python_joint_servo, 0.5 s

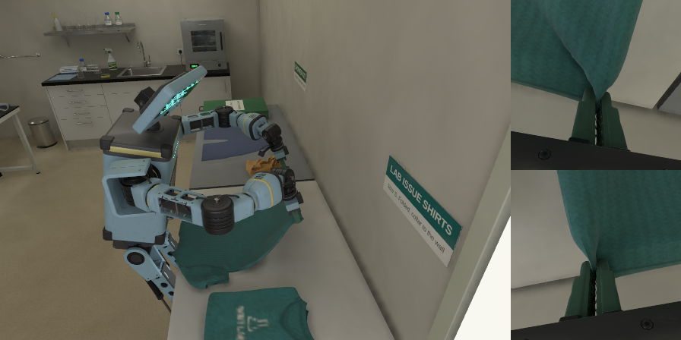R joints 104 39 -93 87 77 -76 49, 593 -232 229, 30 -1 -95, -1 100 -1, 4. L joints 104 30 -93 80 -103 76 -127, 610 171 231, 31 -1 -95, -1 100 -1, 4. Torso joints 494. Base. Camera 363 -1228 1042, 6 86 -50, 100 -9 -3
right.servo_j([1.815, 0.680, -1.620, 1.513, 1.348, -1.332, 0.853])
right.gripper.move(0.004)
left.servo_j([1.823, 0.518, -1.629, 1.405, -1.790, 1.325, -2.208])
left.gripper.move(0.004)
torso.move(0.494)
base.move(0.000, 0.000, 0.000)

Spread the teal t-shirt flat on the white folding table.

right.servo_j([1.875, 0.674, -1.579, 1.517, 1.392, -1.410, 0.845])
right.gripper.move(0.000)
left.servo_j([1.885, 0.541, -1.596, 1.426, -1.742, 1.393, -2.234])
left.gripper.move(0.006)
